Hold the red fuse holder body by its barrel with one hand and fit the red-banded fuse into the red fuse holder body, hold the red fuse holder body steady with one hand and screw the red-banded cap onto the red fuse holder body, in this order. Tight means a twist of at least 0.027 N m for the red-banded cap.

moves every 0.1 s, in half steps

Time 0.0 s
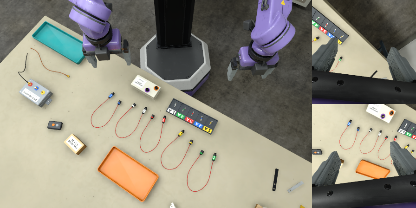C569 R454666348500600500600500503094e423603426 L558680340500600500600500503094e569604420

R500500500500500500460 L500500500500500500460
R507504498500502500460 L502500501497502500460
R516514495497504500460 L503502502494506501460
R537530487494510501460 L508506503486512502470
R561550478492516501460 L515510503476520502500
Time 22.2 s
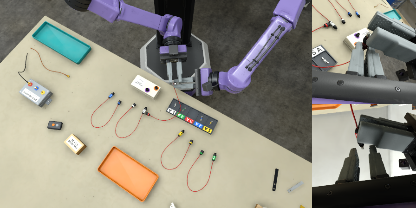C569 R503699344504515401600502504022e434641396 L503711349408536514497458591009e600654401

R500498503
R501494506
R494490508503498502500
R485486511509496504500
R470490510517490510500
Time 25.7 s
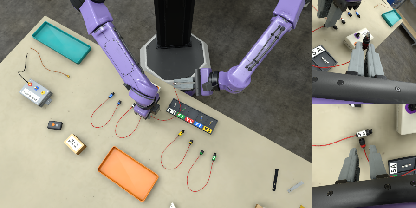C569 R478731328500600500555500584022e439643394 L503711349408537514497458591009e600654401

hold
hold
R500506500500498500500
R501514498500494500500
R501526498500492500500
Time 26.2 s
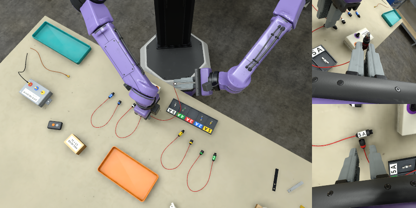C569 R478732328500600500553500585022e439643394 L503711349408537514497458591009e600654401

R501534498500492500500
R500532500500494500500
R500524500
R500514500
hold
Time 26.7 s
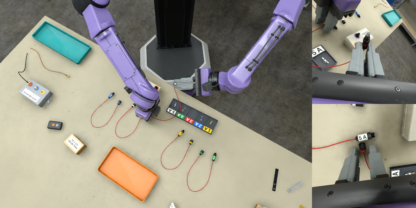C569 R478737328500600500551500586022e440646393 L503711349408537514497458591009e600654401

R500504500
hold
hold
hold
R500500500500500500478
hold
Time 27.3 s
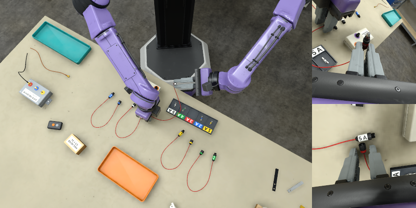C569 R478737327500600500551500586022e440647393 L503711349408537514497458591009e600654401

hold
hold
R500498500
R500490500
R500480500498500499500e488492503
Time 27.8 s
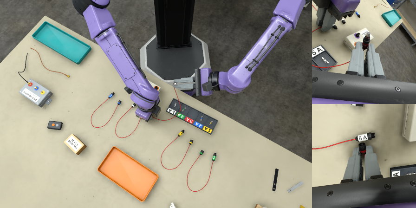C569 R478737327500600500550500586011e440647393 L503711349408537514497458591009e600654401

R502462504494504498500
R505450506491510496500
R513442509483518493500
R518440513477524488500
R523442516472530484500
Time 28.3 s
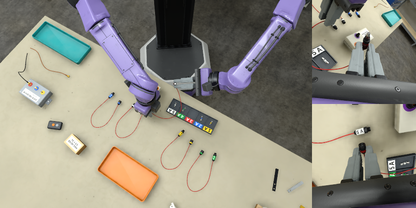C569 R479729328503600493556504582011e435639396 L503711349408536514497458591009e600654401

R526444519469534482500
R525444520467536481500
R526446522466536482500e491418543
R526446522466536482500
R526446522466534482500
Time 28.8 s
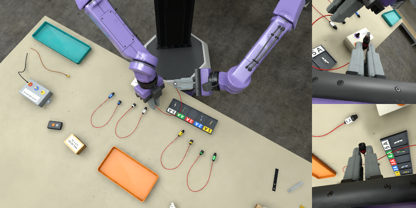C569 R484719332509595470574513565011e432623403 L503711349408536514497458591009e600654401

R526444519464532481500
R526444519463530480500
R523444519463528480500e607402573
R520446520463526480500e635410583
R515450521466526482500e617430578
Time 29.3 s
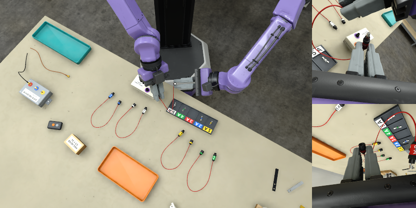C569 R489708335512583446587517546011e446605415 L503711349408536515498458591009e600654401

R513454522469524482500e557456554
R515456521469524482500e487480525
R519452519464524481500e448496504
R524448515459526478500e445504494
R531448512457526478500
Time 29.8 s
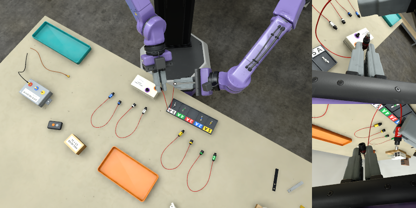C569 R491700339510568428595515527011e448600421 L503711349408537514497458591009e600654401

R541454512455526477500
R551468508457524478500
R557484507459522478500
R554498507465520480500
R546506509472516484500
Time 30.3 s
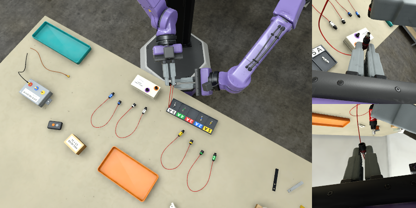C569 R500694341505545411599506509011e452604417 L503711349408537514497458591009e600654401

R530510510481510489500
R517510507
hold
hold
hold
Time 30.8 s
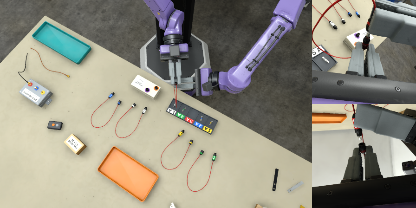C569 R503696342503538407600502504011e458607414 L503711349408537514497458591009e600654401

hold
hold
hold
R499502502
hold
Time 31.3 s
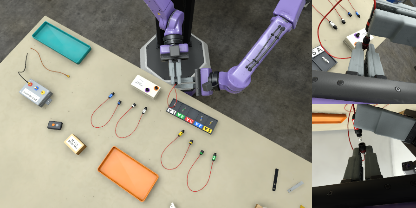C569 R504696342503538407600502504010e458607414 L503711349408536514497458591009e600654401

hold
hold
hold
hold
hold
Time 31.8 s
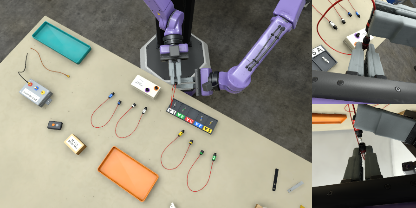C569 R503696342503538407600502504010e458607414 L503711349408536514497458591009e600654401

hold
hold
hold
hold
hold
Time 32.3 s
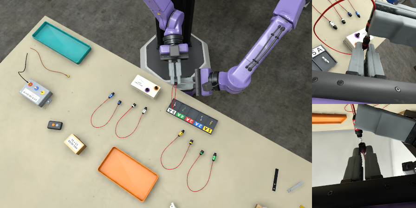C569 R503696342503538407600502504010e458607414 L503711349408537514497458591009e600654401

hold
hold
hold
hold
hold
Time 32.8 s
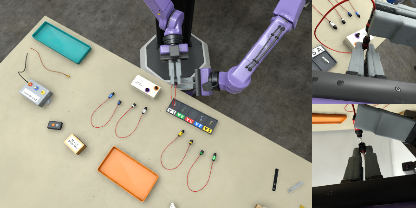C569 R503696342503538407600502504010e458607414 L503711349408537514497458591009e600654401

hold
hold
hold
hold
hold
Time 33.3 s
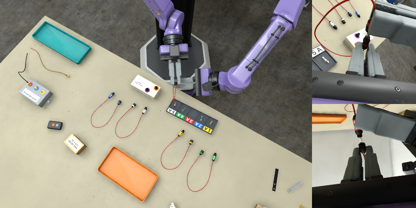C569 R503696342503538407600502504010e458607414 L503711349408537514497458591009e600654401

hold
hold
hold
hold
hold
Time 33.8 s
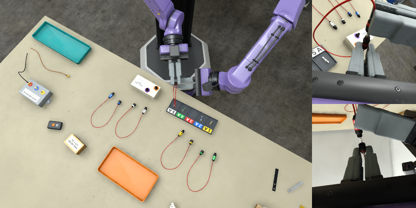C569 R503696342503538407600502504010e458607414 L503711349408537514497458591009e600654401

hold
hold
R500504503
R499506504
R500510507e499508492
R500512507e492512487
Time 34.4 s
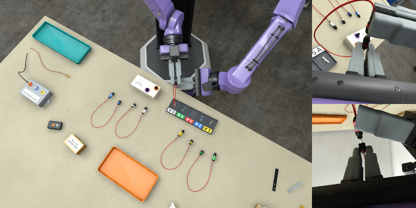C569 R503697342503538407600502504010e458607414 L503711349408537514497458591009e600654401

R500514507e486516482
R498512506e483518480
R498512506e487516483
R499510504e494512488
R499508504e500508493
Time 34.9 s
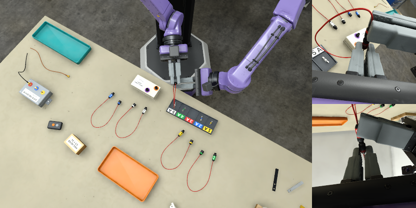C569 R503699343503538407600502504010e455610411 L503711349408537514497458591009e600654401

R500508503e502506497
R500504503e501504498
hold
hold
hold
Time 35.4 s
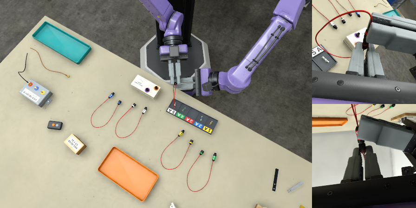C569 R503700344503537407600502504011e456611410 L503711350408537515497458591009e600654401

R500502503502500501510
hold
hold
R500500500500500500500
R500500500503500500500 L500500500496500499500
R500500500510500500500 L500500497490500500500
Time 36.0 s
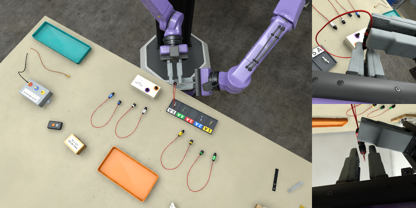C569 R503700344503538408600502504021e456611410 L503711349408537514497458591009e600654401

R499502502522502501500 L501500496478500499500
R498504503536502502500 L501500491466500500500
R498506503546504501500 L501500488458500499500
R499506504552502501500 L501500488452500497500
R501506506553502502500 L499500487451500499500
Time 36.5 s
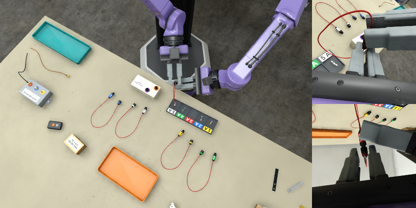C569 R503701344501556417600503503021e451608413 L503711348408539507497477597009e603653402

R501506506553502502500 L499500487450498498500
R502504507554502500500 L501500486450500498500
R504504505554502500500 L501500486450500498500
R504506505554502500500 L502500487450500498500
R501506506554502500500 L501500486451500499500
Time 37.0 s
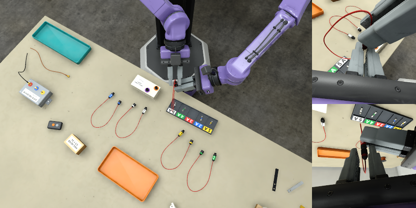C569 R503702345499581441600503502021e446608413 L503711345409540494497509600009e606654404

R501506506552500501500 L499500487454500499500
R501506506544500500500e475542467 L500500490461500499500
R501504506533500499500 L500500493470500500500
hold
R500502503
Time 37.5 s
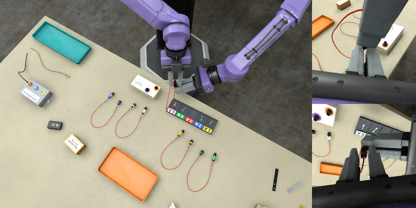C569 R503703346498594465600502502021e441614407 L503711343409538484497533594009e609657406

hold
hold
hold
hold
hold
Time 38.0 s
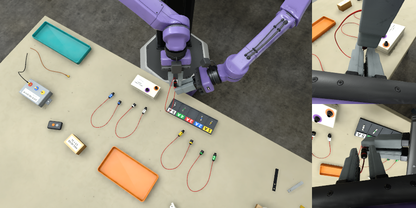C569 R503703346499594466600502502021e441615407 L503711343409538484497534594009e610658406

R500500500500494503495
R500500500499462514500
R500500500502426528500e481522486
R500500500502394538500
R500500500503380544500
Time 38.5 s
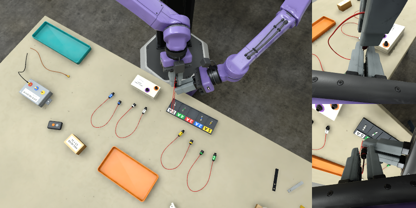C569 R503703346498594466595512529016e440617406 L503711343409538484497534594009e610658406

R500500500501372546500e471536482
R500498500501370546500
R500498500503370547500e473538483
R500500500501376546500
R498500499502408534500
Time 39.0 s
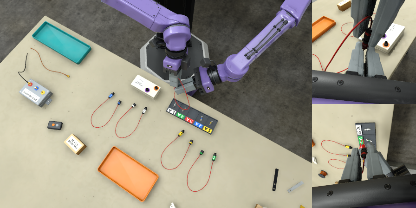C569 R503703346499594466536532588016e434623403 L503711343409538484497534594009e610658406

R500500500500452517491
R500500500499518494500e502498501
R500500500497576473500
R500500500498616459500e519472511
R500500500497638450500
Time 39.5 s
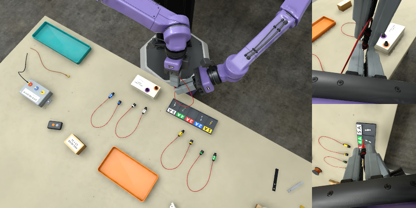C569 R503703346498594466543531585011e435623403 L503711343409538484497534594009e610658406

R500500500496644448500e529462518
R500500500497648446500
R500500500497648446500e533462522
R500498500497648446500
R500498500497648446500e540462524
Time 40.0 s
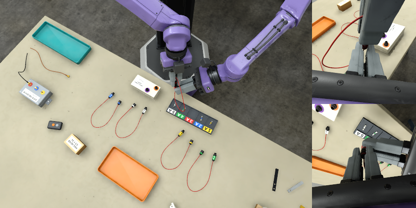C569 R503703346498594466599506511011e441615407 L503711343409538484497534594009e610658406

R500500500497648446500
R500500500497648446500e546464529
R500500500498642449500
R500500500498606462500
R500498500498558479510
